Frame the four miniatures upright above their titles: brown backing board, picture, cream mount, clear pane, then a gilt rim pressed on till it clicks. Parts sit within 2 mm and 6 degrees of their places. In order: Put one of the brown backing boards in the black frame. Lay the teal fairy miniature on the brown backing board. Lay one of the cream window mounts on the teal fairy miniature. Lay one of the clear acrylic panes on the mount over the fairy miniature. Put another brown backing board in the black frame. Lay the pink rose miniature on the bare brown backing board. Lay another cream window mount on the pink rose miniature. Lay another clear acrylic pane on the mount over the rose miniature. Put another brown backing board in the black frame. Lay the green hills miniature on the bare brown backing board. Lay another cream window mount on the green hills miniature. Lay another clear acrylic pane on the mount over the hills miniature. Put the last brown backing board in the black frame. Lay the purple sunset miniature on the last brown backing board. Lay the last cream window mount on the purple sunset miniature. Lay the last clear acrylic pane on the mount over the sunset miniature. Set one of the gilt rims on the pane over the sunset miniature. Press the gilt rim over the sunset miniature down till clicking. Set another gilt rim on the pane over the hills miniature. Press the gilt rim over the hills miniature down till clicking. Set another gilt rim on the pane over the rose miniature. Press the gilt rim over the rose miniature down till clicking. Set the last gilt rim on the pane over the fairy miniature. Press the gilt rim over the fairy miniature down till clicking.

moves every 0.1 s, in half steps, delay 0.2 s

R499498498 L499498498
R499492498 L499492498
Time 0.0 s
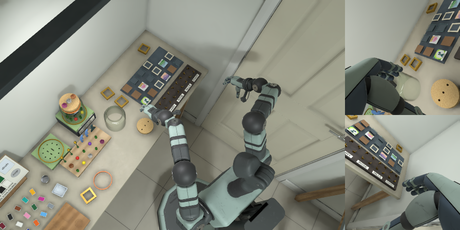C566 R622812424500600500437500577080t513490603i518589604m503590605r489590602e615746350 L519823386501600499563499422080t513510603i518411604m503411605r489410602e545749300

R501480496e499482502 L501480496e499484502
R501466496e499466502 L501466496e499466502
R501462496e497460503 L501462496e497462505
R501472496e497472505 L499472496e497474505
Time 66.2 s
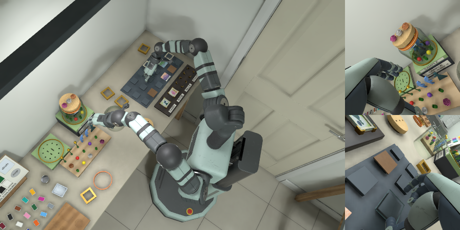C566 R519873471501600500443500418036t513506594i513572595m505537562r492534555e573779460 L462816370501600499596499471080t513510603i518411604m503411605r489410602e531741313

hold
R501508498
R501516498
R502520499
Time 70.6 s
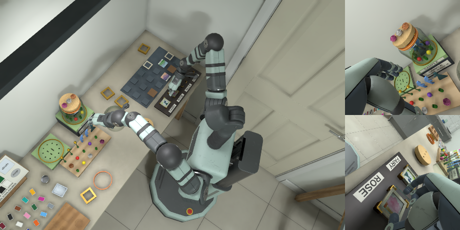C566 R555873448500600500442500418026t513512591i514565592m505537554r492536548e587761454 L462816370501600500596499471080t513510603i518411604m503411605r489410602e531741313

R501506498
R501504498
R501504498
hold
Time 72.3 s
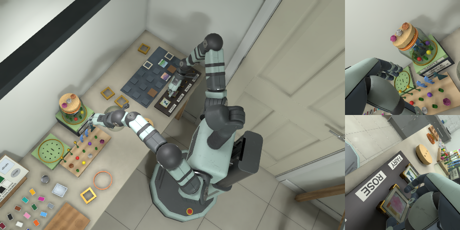C566 R555875448500600500442500418036t512506594i512572595m505537560r492534553e586763455 L462816370501600500596499471080t513510603i518411604m503411605r489410602e531741313

R499480498m500500501r500500501
R480474495
R448476494
R421484494
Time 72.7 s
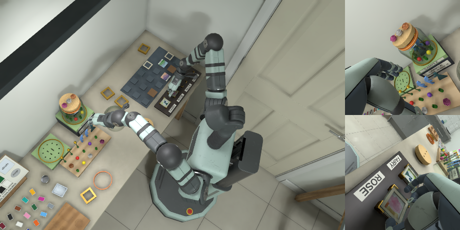C566 R554873448500600500442500418036t512506594i512572595m505537562r492534555e586761454 L462816370501600499596499471080t513510603i518411604m503411605r489410602e531741313

R402494493500498500500
R400500494
R407502494
R429506494
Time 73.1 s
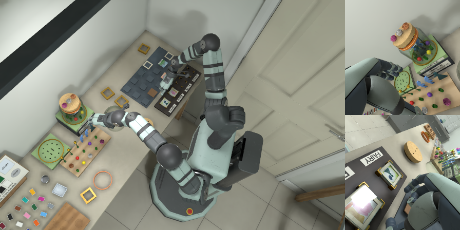C566 R536871447500600499443500418036t512506594i512572595m505537562r492534555e578763454 L462816370501600500596499471080t513510603i518411604m503411605r489410602e531741313

R461512495e478528509
R484512496
R498506499
hold
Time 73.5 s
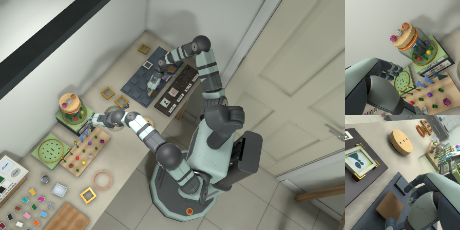C566 R523873447500600499443500418036t512506594i512572595m505537562r492534555e573768455 L461816370501600500596499471080t513510603i518411604m503411605r489410602e531741313

hold
hold
R501508498
R501518498
R501524498
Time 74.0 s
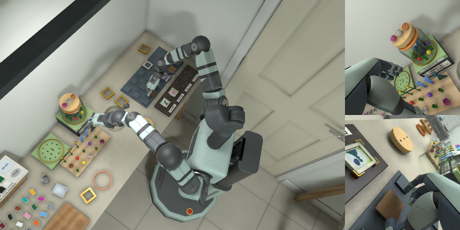C566 R523873447500600500443500418036t512506594i512572595m505537562r492534555e572769455 L462816370501600500596499471080t513510603i518411604m503411605r489410602e531741313

R501522498502500499500
R503512497
hold
hold
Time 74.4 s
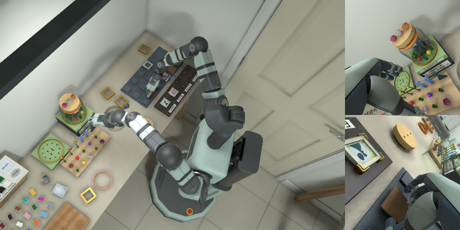C566 R523878447500600500443500418036t512506594i512572595m505537562r492534555e570772456 L462816370501600500596499471080t513510603i518411604m503411605r489410602e531741313

R501498498
Rt500501498i500498498
Rt501504496i501495496
hold
Rt500505498i500496499
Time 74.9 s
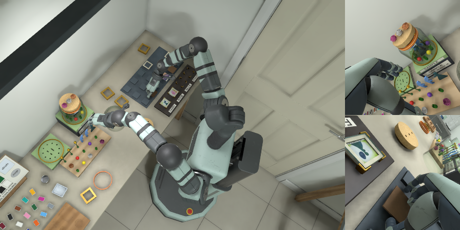C566 R523879447500600500443500418034t512507593i513571594m505537562r492534555e570772456 L462816370501600500596499471080t513510603i518411604m503411605r489410602e531741313

Rt500504499i500495500
Rt500505500
Rt501505500i501495500
Rt500502500i500498500
